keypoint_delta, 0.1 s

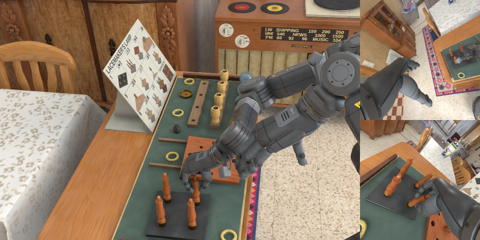R -6 901 836, -5 100 1, -97 -5 22, 11, tips 12 33 123, 24 58 124, 5 61 125, -10 43 56, -22 42 51. L 143 562 579, 0 100 0, 100 0 4, 96, tips 15 12 123, 21 -106 124, 4 -106 125, -13 -107 122, -28 -104 102. Base. Camera 994, -4 61 79, 100 6 0

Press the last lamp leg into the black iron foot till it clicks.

R499502501493498503515500498t505527490i497488495m501486493r500500500l501499500 L498500500500500500500501500 B500500500
